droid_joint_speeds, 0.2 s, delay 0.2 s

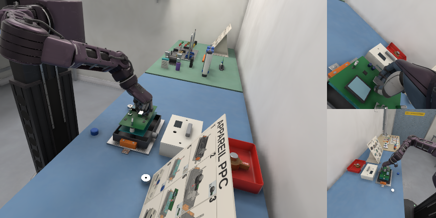R joints 95 38 -112 115 48 -59 81, 497 -59 956, -3 2 -100, 97 23 -3, 11, tips 13 26 105, 19 50 105, 5 49 105, -9 36 47, -18 35 43. Torso joints 702. Base. Camera 806 -632 1358, -31 80 -50, 90 42 11

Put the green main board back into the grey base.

[-0.01, 0.00, 0.00, 0.01, -0.01, 0.00, 0.00, 1.00, 0.000, 0.000, 0.000, 0.000, 0.000, 0.000, 0.000, 0.000, 0.000, 0.000, 0.000, 0.000, 0.000, 0.000, 0.000, 0.000, 0.000, 0.000, 0.00]
